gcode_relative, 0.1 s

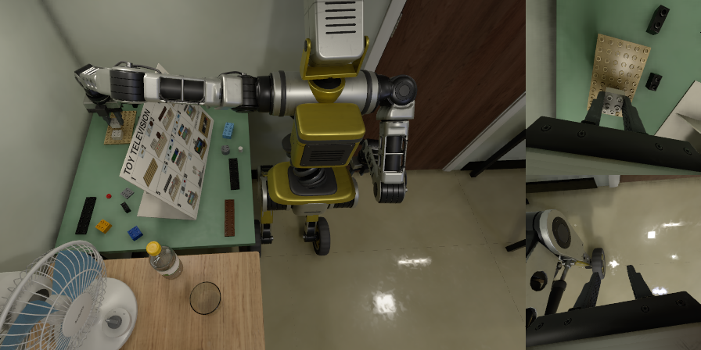R 90 -281 521, 0 0 -100, 18 -98 0, 48. L 172 694 815, 1 0 -100, 2 -100 0, 30. Base. Camera -581 232 1677, 51 -6 -86, -6 -100 4

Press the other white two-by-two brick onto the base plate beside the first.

T2 G91 G1 X0.0 Y0.5 Z-3.1 A0.0 B0.0 C0.0 S0.0
